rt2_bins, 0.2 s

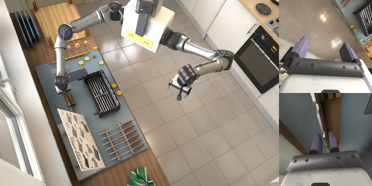R 596 -319 895, 0 0 -100, -82 57 0, 22. L 438 395 1392, 0 0 -100, 0 -100 0, 94. Base. Camera 1155 329 2454, -48 -9 -87, -45 88 16

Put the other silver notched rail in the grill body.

0 128 128 124 128 128 128 255 128 128 128 128 128 128 0 128 128 128
